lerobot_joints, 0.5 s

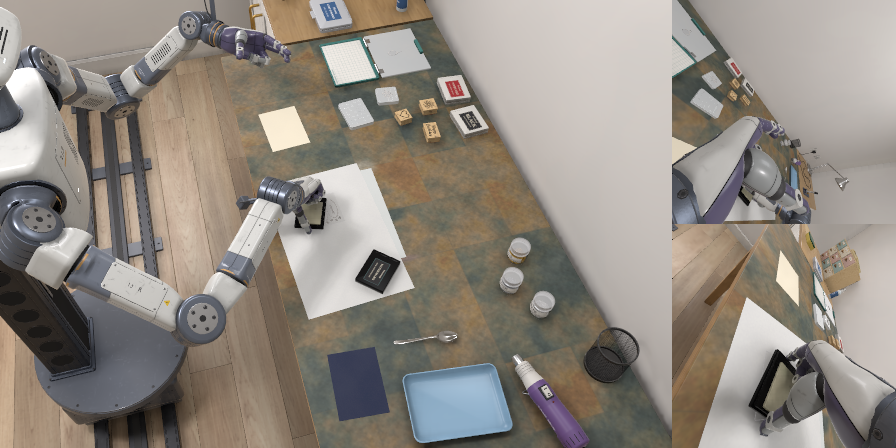R joints 54 29 -61 91 55 -57 -25, 620 -61 14, 32 -12 -94, 34 94 0, 67, tips 15 -9 124, 15 103 125, 6 43 74, -10 40 66, -21 39 60. L joints 22 31 5 110 84 -55 76, 583 201 297, 16 -97 17, -95 -10 28, 96, tips 15 12 123, 23 -106 124, 6 -106 125, -10 -40 66, -21 -39 60. Torso joints 590. Base. Camera 432 -1027 1321, 15 57 -81, 97 -26 -1
{"right_j1.pos": 53.6, "right_j2.pos": 29.4, "right_j3.pos": -60.9, "right_j4.pos": 90.7, "right_j5.pos": 54.7, "right_j6.pos": -57.2, "right_j7.pos": -25.4, "right_grip.pos": 70, "right_thumb_x.pos": 15.2, "right_thumb_y.pos": -9.4, "right_thumb_z.pos": 123.9, "right_index_x.pos": 15.3, "right_index_y.pos": 102.6, "right_index_z.pos": 124.8, "right_middle_x.pos": 6.0, "right_middle_y.pos": 43.4, "right_middle_z.pos": 74.2, "right_ring_x.pos": -9.8, "right_ring_y.pos": 40.1, "right_ring_z.pos": 66.3, "right_little_x.pos": -21.5, "right_little_y.pos": 39.3, "right_little_z.pos": 59.7, "left_j1.pos": 22.5, "left_j2.pos": 31.0, "left_j3.pos": 4.6, "left_j4.pos": 109.8, "left_j5.pos": 84.0, "left_j6.pos": -54.9, "left_j7.pos": 75.8, "left_grip.pos": 100, "left_thumb_x.pos": 15.1, "left_thumb_y.pos": 12.3, "left_thumb_z.pos": 123.0, "left_index_x.pos": 23.2, "left_index_y.pos": -105.5, "left_index_z.pos": 124.3, "left_middle_x.pos": 5.9, "left_middle_y.pos": -106.1, "left_middle_z.pos": 125.3, "left_ring_x.pos": -9.7, "left_ring_y.pos": -40.1, "left_ring_z.pos": 66.1, "left_little_x.pos": -21.5, "left_little_y.pos": -38.9, "left_little_z.pos": 59.8, "t1.pos": 589.5, "forward.pos": 0.0, "left.pos": 0.0, "turn_left.pos": 0.0}

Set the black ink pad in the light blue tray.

{"right_j1.pos": 53.6, "right_j2.pos": 29.4, "right_j3.pos": -60.9, "right_j4.pos": 90.7, "right_j5.pos": 54.6, "right_j6.pos": -57.2, "right_j7.pos": -25.4, "right_grip.pos": 49, "right_thumb_x.pos": 15.2, "right_thumb_y.pos": 15.7, "right_thumb_z.pos": 125.8, "right_index_x.pos": 15.7, "right_index_y.pos": 77.3, "right_index_z.pos": 126.8, "right_middle_x.pos": 6.0, "right_middle_y.pos": 43.4, "right_middle_z.pos": 71.2, "right_ring_x.pos": -9.8, "right_ring_y.pos": 40.1, "right_ring_z.pos": 63.3, "right_little_x.pos": -21.0, "right_little_y.pos": 39.3, "right_little_z.pos": 57.2, "left_j1.pos": 22.5, "left_j2.pos": 31.0, "left_j3.pos": 4.6, "left_j4.pos": 109.8, "left_j5.pos": 84.0, "left_j6.pos": -54.9, "left_j7.pos": 75.8, "left_grip.pos": 100, "left_thumb_x.pos": 15.0, "left_thumb_y.pos": 12.0, "left_thumb_z.pos": 123.1, "left_index_x.pos": 23.1, "left_index_y.pos": -105.6, "left_index_z.pos": 124.3, "left_middle_x.pos": 6.0, "left_middle_y.pos": -106.2, "left_middle_z.pos": 125.3, "left_ring_x.pos": -9.8, "left_ring_y.pos": -40.2, "left_ring_z.pos": 66.0, "left_little_x.pos": -20.6, "left_little_y.pos": -38.6, "left_little_z.pos": 59.7, "t1.pos": 589.6, "forward.pos": 0.0, "left.pos": 0.0, "turn_left.pos": 0.0}
